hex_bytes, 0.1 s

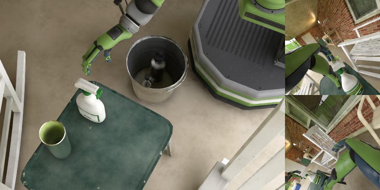R 32 1098 1244, -18 14 -97, -98 6 20, 118, tips 15 -28 141, 23 110 144, 6 110 144. L -101 1104 577, -31 90 -31, 64 44 63, 82, tips 15 7 144, 23 -90 144, 6 -90 144. Camera 1834, 3 92 39, 100 -3 0

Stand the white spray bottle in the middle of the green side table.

8008008008008008000008008008008008008008008008007E57528258008008004E5800800800800800800800800800
